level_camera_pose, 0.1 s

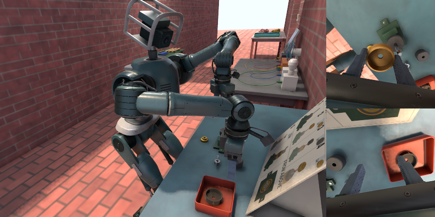R 200 452 519, 0 100 0, -44 0 -90, 66. L 230 379 815, 0 100 0, 35 0 -94, 51. Base. Camera 544, -2 41 91, 100 5 0
R550613380500600500456500410066 L557595454500600500535500406051 B500500500

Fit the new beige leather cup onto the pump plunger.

L560595448500600500534500406050
